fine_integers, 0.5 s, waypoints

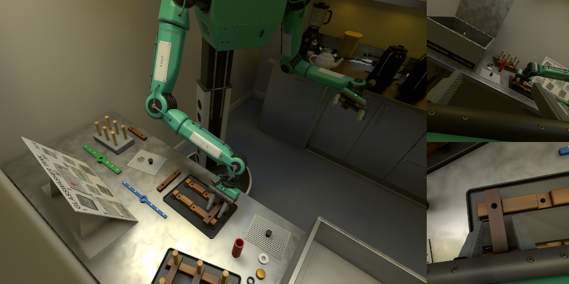R 563 -279 45, 27 -48 -83, -87 -49 0, 44. L 466 362 317, 57 -82 -11, -77 -57 29, 110. Base. Camera 977 -519 848, -66 33 -68, 39 92 7
56306,-27858,4548,23802,-13875,7156,4380,46644,36151,31676,17810,-6164,13686,11000,0,0,0

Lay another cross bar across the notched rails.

56045,-30135,10388,23422,-14350,7040,4380,46653,36143,31671,17810,-6174,13696,11000,-3,-3,3
